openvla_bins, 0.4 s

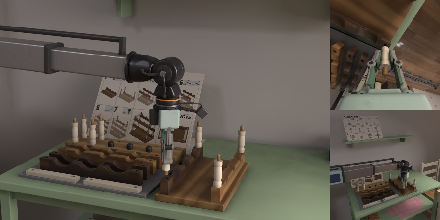R 4 123 1274, -2 97 23, 16 23 -96, 20. Camera 1336, 1 -97 -23

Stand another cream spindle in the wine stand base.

129 139 131 128 128 128 0
